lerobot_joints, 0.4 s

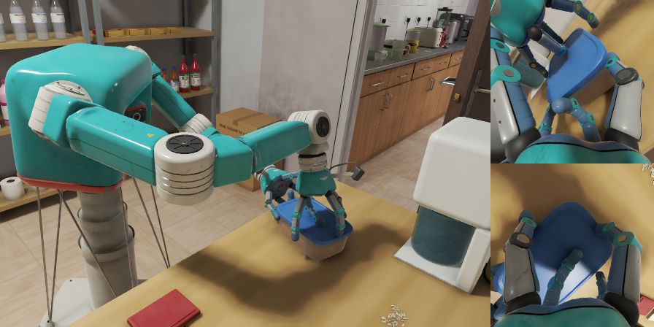R joints 76 53 -60 82 -113 95 8, 591 -323 54, 19 -24 -95, -83 -56 -2, 126, tips 0 -73 123, 51 0 123, 0 71 123, 10 0 110. L joints 57 -8 -41 60 -145 22 -96, 560 -235 40, 51 -83 -23, -86 -52 -2, 88, tips 0 65 124, 99 0 106, 0 -37 125, 17 0 79. Torso joints 300. Camera 395 -970 504, 4 90 -43, 100 -2 4
{"right_j1.pos": 76.0, "right_j2.pos": 53.0, "right_j3.pos": -60.2, "right_j4.pos": 81.8, "right_j5.pos": -113.4, "right_j6.pos": 95.0, "right_j7.pos": 8.3, "right_grip.pos": 100, "right_thumb_x.pos": 0.0, "right_thumb_y.pos": -73.3, "right_thumb_z.pos": 123.0, "right_index_x.pos": 51.3, "right_index_y.pos": 0.0, "right_index_z.pos": 123.0, "right_middle_x.pos": 0.0, "right_middle_y.pos": 70.9, "right_middle_z.pos": 123.0, "right_ring_x.pos": 9.9, "right_ring_y.pos": 0.0, "right_ring_z.pos": 109.8, "left_j1.pos": 56.9, "left_j2.pos": -8.0, "left_j3.pos": -41.4, "left_j4.pos": 60.3, "left_j5.pos": -144.9, "left_j6.pos": 21.7, "left_j7.pos": -96.2, "left_grip.pos": 70, "left_thumb_x.pos": 0.0, "left_thumb_y.pos": 64.8, "left_thumb_z.pos": 123.9, "left_index_x.pos": 98.6, "left_index_y.pos": 0.0, "left_index_z.pos": 106.2, "left_middle_x.pos": 0.0, "left_middle_y.pos": -36.9, "left_middle_z.pos": 125.2, "left_ring_x.pos": 17.3, "left_ring_y.pos": 0.0, "left_ring_z.pos": 79.4, "t1.pos": 300.3}

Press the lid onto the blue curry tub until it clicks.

{"right_j1.pos": 76.2, "right_j2.pos": 52.9, "right_j3.pos": -60.3, "right_j4.pos": 81.4, "right_j5.pos": -113.2, "right_j6.pos": 95.1, "right_j7.pos": 7.9, "right_grip.pos": 100, "right_thumb_x.pos": 0.0, "right_thumb_y.pos": -73.2, "right_thumb_z.pos": 123.1, "right_index_x.pos": 51.6, "right_index_y.pos": 0.0, "right_index_z.pos": 123.0, "right_middle_x.pos": 0.0, "right_middle_y.pos": 71.5, "right_middle_z.pos": 122.9, "right_ring_x.pos": -6.5, "right_ring_y.pos": 0.0, "right_ring_z.pos": 121.2, "left_j1.pos": 57.1, "left_j2.pos": -8.1, "left_j3.pos": -41.4, "left_j4.pos": 60.0, "left_j5.pos": -144.7, "left_j6.pos": 21.6, "left_j7.pos": -96.2, "left_grip.pos": 58, "left_thumb_x.pos": 0.0, "left_thumb_y.pos": 57.2, "left_thumb_z.pos": 125.6, "left_index_x.pos": 98.8, "left_index_y.pos": 0.0, "left_index_z.pos": 106.0, "left_middle_x.pos": 0.0, "left_middle_y.pos": -25.9, "left_middle_z.pos": 122.6, "left_ring_x.pos": 17.3, "left_ring_y.pos": 0.0, "left_ring_z.pos": 79.1, "t1.pos": 299.6}
